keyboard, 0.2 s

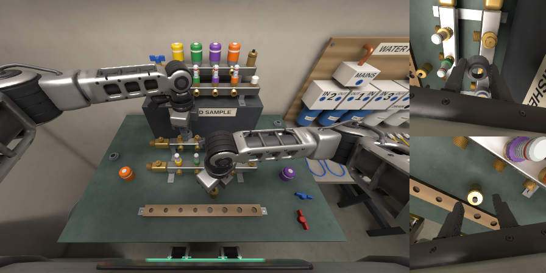R 34 447 168, 0 100 1, 74 -1 67, 48. L -65 373 327, 0 100 -1, 15 1 99, 38. Base. Head 0 50. Camera 1331, 0 77 64, 100 0 0

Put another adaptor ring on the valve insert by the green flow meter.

R> f6 s4 q2 L> d25 f9 w13 q6 x10
